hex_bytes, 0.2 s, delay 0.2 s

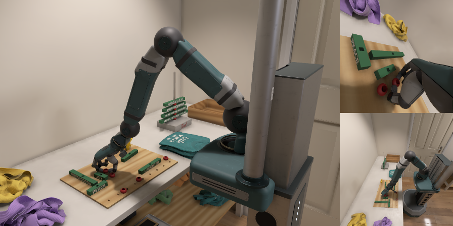R -263 613 1007, 2 99 11, -99 0 13, 9, tips 18 30 106, 18 63 108, 7 44 67. Base. Camera 1371, 0 33 94, 100 0 0

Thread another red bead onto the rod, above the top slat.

7407D97618067F785BF1C800800800800800800800800800800800800
